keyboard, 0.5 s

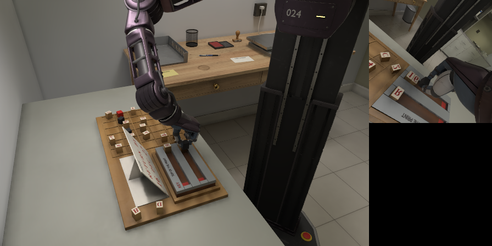R 7 502 642, -1 100 0, 93 1 38, 8, tips 14 24 104, 14 51 106, 5 38 52, -8 36 47, -18 35 43. Base. Camera 591, 0 56 83, 100 0 0

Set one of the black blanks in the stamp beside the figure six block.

> d3 f14 l1 x8
